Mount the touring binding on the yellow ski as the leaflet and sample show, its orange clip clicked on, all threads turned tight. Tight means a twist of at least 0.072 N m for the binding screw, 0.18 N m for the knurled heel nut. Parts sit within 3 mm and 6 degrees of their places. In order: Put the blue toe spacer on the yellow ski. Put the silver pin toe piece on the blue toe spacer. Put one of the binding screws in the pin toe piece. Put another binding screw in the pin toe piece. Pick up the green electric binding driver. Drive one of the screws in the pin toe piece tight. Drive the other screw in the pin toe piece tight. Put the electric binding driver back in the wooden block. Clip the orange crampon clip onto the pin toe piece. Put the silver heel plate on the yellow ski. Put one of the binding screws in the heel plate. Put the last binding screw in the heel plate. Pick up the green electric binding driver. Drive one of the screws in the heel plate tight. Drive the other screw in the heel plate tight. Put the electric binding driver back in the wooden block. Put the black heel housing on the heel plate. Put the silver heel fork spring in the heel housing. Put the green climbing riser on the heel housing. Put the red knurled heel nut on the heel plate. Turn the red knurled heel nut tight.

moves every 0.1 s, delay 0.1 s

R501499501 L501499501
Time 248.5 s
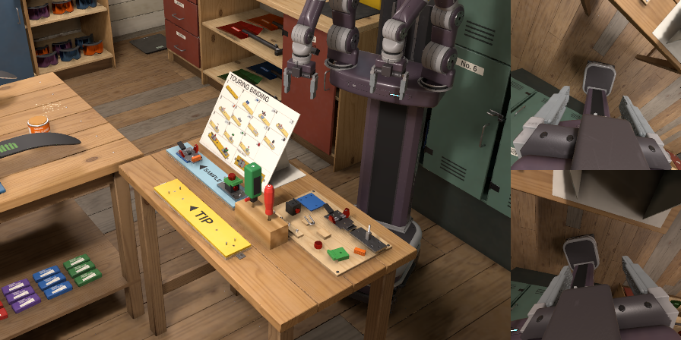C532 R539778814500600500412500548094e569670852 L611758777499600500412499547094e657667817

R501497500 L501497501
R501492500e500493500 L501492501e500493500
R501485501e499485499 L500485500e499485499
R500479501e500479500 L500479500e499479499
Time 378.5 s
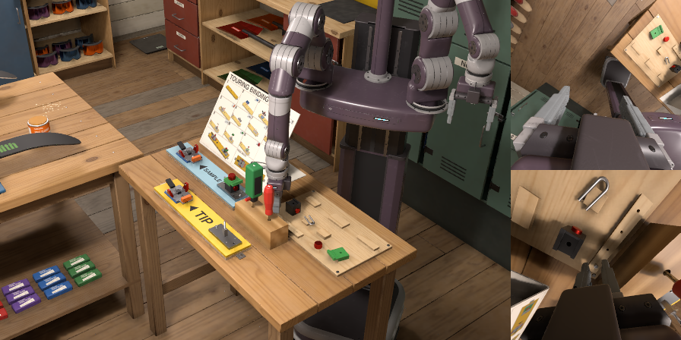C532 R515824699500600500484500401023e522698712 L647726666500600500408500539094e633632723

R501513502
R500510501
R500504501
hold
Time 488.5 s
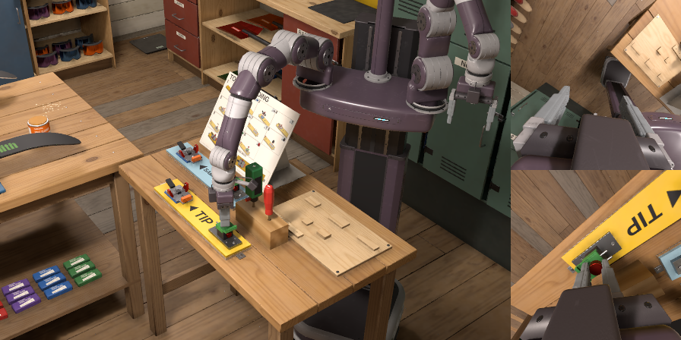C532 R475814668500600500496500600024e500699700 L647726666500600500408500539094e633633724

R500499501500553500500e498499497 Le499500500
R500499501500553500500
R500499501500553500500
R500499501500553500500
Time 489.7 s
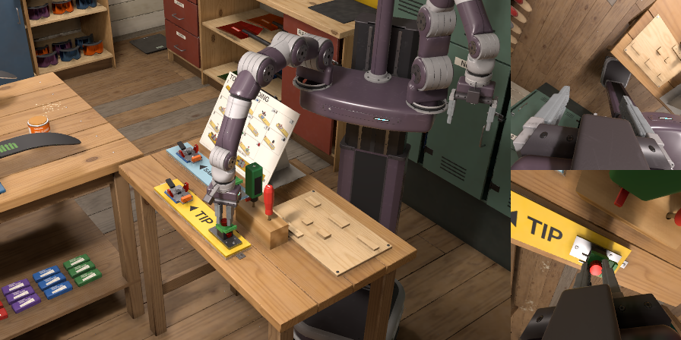C532 R475814668500600500595500470024e499699700 L647726666500600500408500539094e633633724

R500499501500479500510
R500499501500457500500
R500499501500447500500
R500499501500447500500
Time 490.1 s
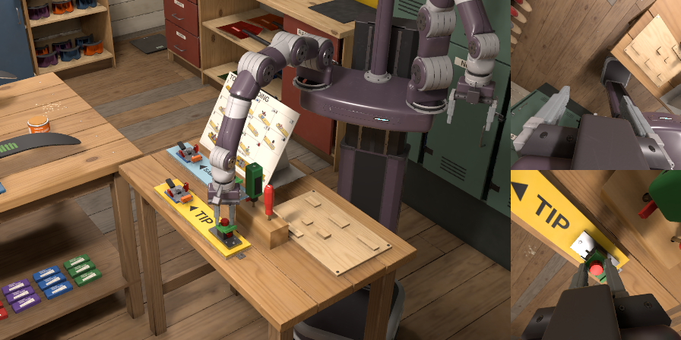C532 R475814668500600500600500509034e499699700 L646726666500600500408500539094e633633724

R501499501500447500500
R501499501500448500500
R501499501500448499500
R500499501500447499500
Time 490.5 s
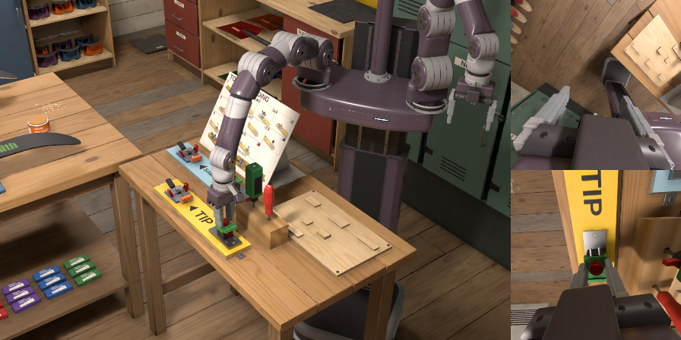C532 R475814668500600500566500575034e499699700 L646726666500600500408500539094e633633724

R500500501500447500500
R501500501500447500500
R501499501500447500500
R501499501500454500481
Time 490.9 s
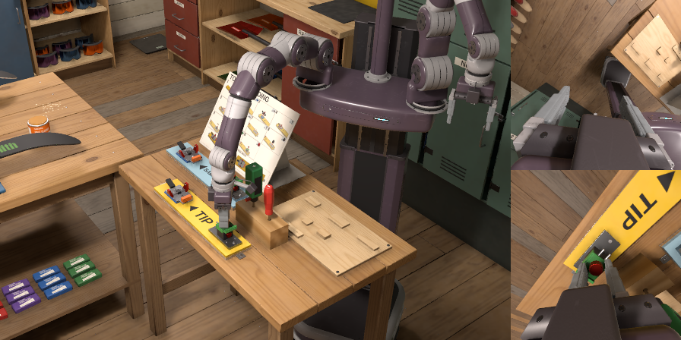C532 R475814668500600500495500600034e499699700 L646726666500600500408500539094e633633724

R501499501500490500500
R500499501500529500500
R500499501500549500500
R500499501500553500500
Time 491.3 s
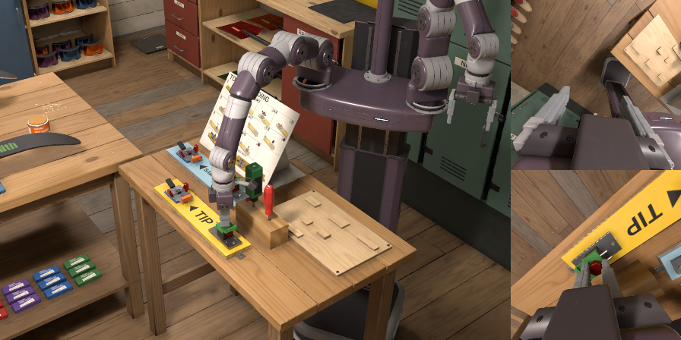C532 R475814668500600500496500600024e499699700 L646726666500600500408500539094e633633724

R500499501500553500500
R500499501500553500500
R500499501500553500500
R500499501500553500500
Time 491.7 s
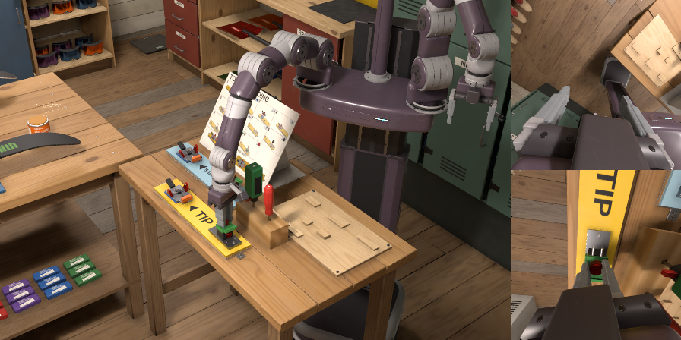C532 R475814668500600500566500575024e499699700 L647726666500600500408500539094e633633724

R500499501500553500500
R500499501500553500500
R500499501500553500500
R500499501500549500500
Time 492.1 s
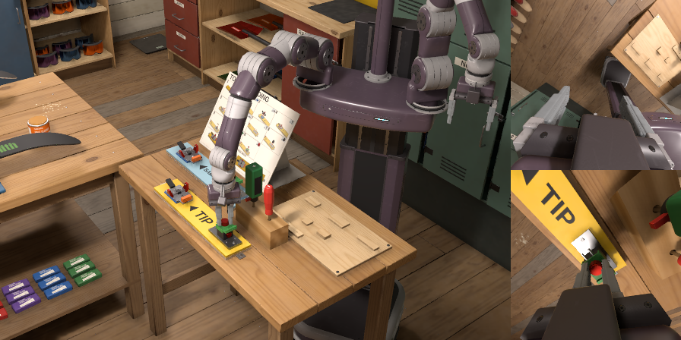C532 R475814668500600500600500507024e499699700 L647726666500600500408500539094e633633724

R500498501500531500500
R500498501500512500500
hold
hold
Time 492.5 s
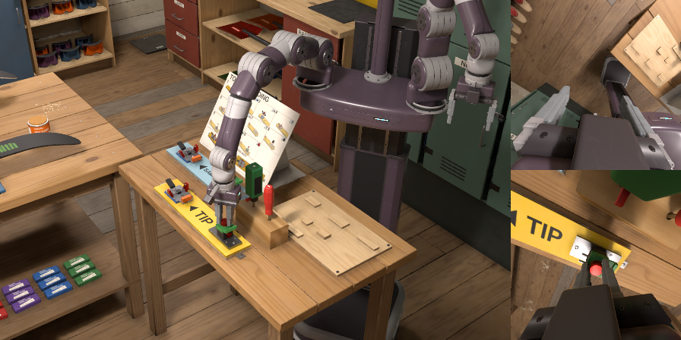C532 R475814668500600500596500470024e500699700 L646726666500600500408500539094e633633724

R500498501500479500510
R500498501500457500500
R500499501500448500500
R501500501500447500500
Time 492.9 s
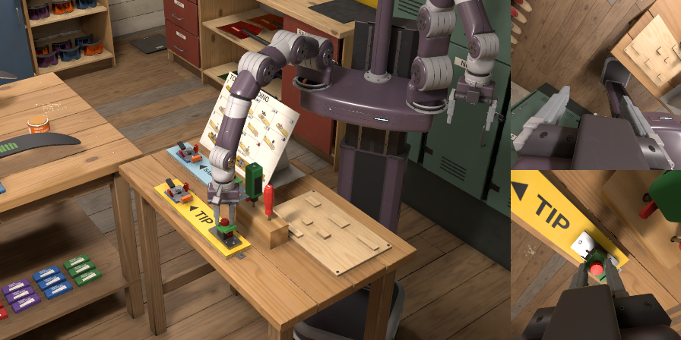C532 R475814668500600500600500509034e500699700 L646726667500600500408500539094e633633724

R501500501500447500500
R501499501500447500500
R500499501500447500500
R500499501500448500500
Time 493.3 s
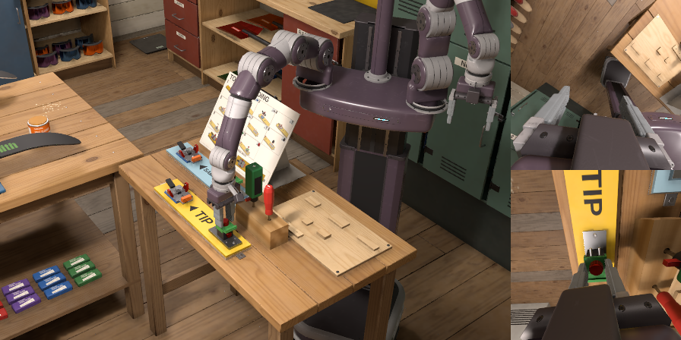C532 R475814668500600500565500576034e500699700 L646726666500600500408500539094e633633724

R501499501500448500500
R501499501500447500500e498498497 Le499500500
R501499501500447500500
R500499501500454500481
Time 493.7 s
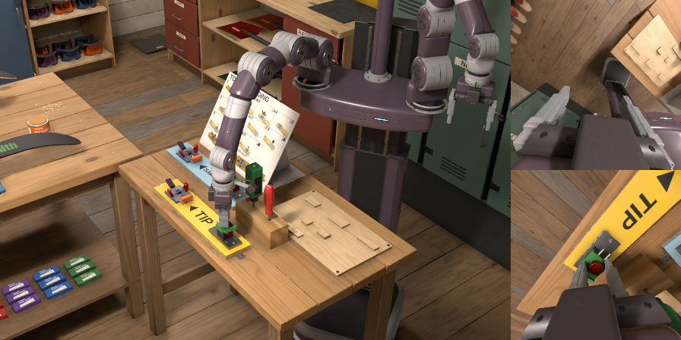C532 R475814668500600500494500600034e499699700 L646726667500600500408500539094e633633724

R500499500500490500500
R500499501500529500500
R500499501500549500500
R500499501500553500500
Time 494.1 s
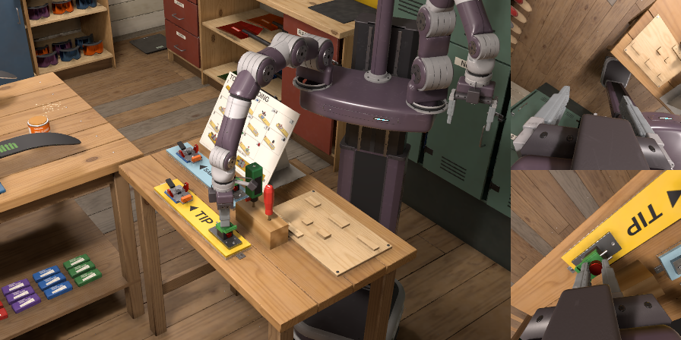C532 R475814668500600500495500600024e499699699 L646726666500600500408500539094e633633724

R501499501500553500500
R501499501500551500500
R500499501500481500500
hold
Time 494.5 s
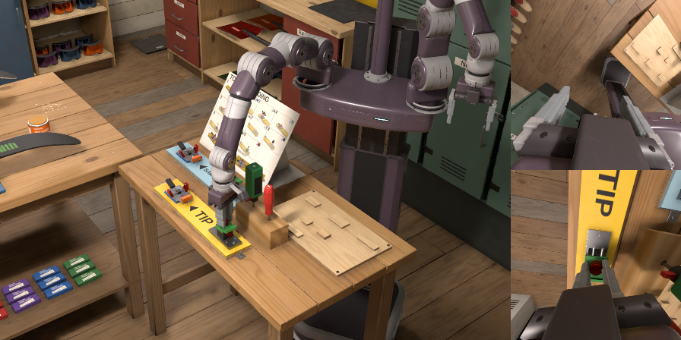C532 R475814668500600500557500582024e499699699 L646726666500600500408500539094e633633724

hold
hold
hold
R501499501500507500500
R501499501500515500500
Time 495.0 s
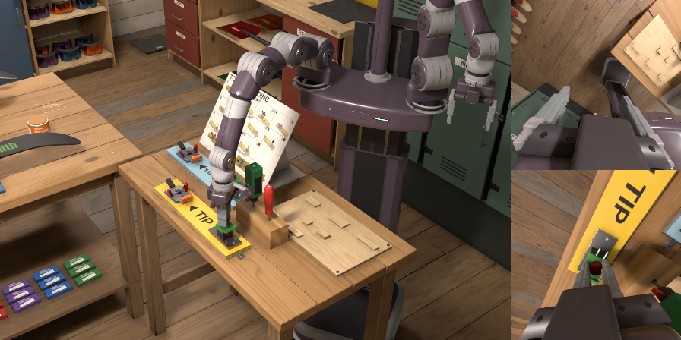C532 R474814668500600500526500597024e499699700 L646726666500600500408500539094e633633724

R501499501500519500500
R500499501500520500500
R500499501500516500500
R500499501500511500500
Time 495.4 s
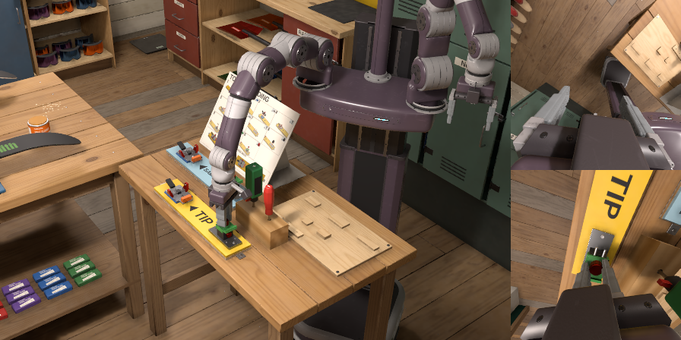C532 R475814668500600500547500588024e499699700 L646726666500600500408500539094e633633724

R501499500500508500500
R501499500500507500500
R501499500500506500500
R500499500500507500500
